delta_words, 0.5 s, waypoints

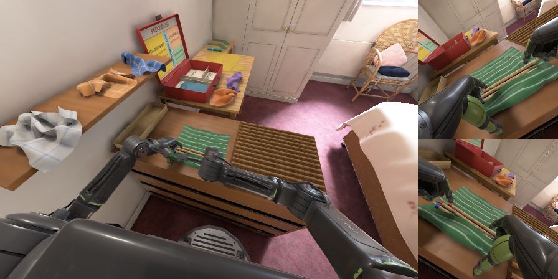R -13 565 331, -15 98 11, 25 -7 97, 66, tips 15 -9 124, 15 100 125, 6 43 75, -10 40 67, -21 39 60. L -161 564 379, 19 98 0, -36 7 -93, 64, tips 15 6 125, 15 -101 125, 6 -44 75, -10 -40 66, -22 -39 60. Base. Head 12 50. Camera 1314, 0 77 64, 100 0 0

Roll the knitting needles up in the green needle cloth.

R down 6 away 2 tipnear 1 close 22t500515497i500484491m500500500r500500500l501500500 L down 6 away 2 tipaway 0 close 24t500485499i500517496m500500498r500500498l500500500 B501500500 E499500
